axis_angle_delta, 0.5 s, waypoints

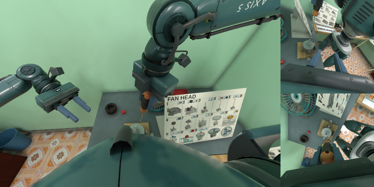R 288 -57 1128, 1 12 -99, -86 -50 -7, 33. L 308 175 1072, -55 -69 -48, -83 50 24, 42. Base. Head -8 48. Camera 107 -11 1371, 66 -9 -74, -14 -99 0

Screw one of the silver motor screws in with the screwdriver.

right position: 0.3 -1.5 -3.3; rotation: -0.18 0.07 -0.98 34.3; gripper: 0.0
left position: 0.0 0.0 0.0
base: 0.0 0.0 0.0
